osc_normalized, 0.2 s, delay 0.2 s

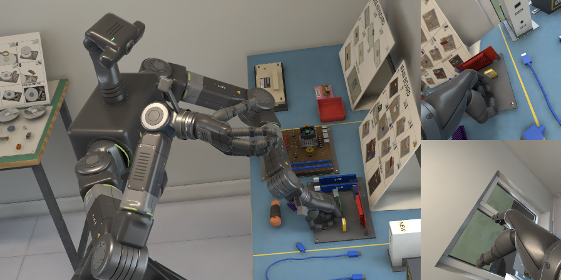R 456 -269 651, 87 49 1, 49 -87 -5, 96, tips 15 -12 123, 21 106 124, 4 106 125, -13 107 122, -28 104 102. L 509 69 10, 0 -1 -100, -89 -45 0, 7, tips 17 -30 107, 18 -61 108, 6 -43 69, -9 -40 62, -21 -40 55. Base. Camera 751 -1354 1435, -29 76 -59, 96 24 -16

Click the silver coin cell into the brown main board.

[0.000, 0.000, 0.000, 0.000, 0.000, 0.000, -1.00, 0.000, 0.000, 0.000, 0.000, 0.000, 0.000, 0.000, 0.000, 0.000, 0.000, 0.000, 0.000, 0.000, 0.000, 0.000, 0.001, 0.001, 0.023, 0.000, 0.000, 0.000, 1.00, 0.000, 0.000, 0.000, 0.000, 0.000, 0.000, 0.000, -0.003, -0.006, -0.002, -0.002, -0.010, 0.000, 0.000, 0.000, 0.000, 0.000, 0.000]
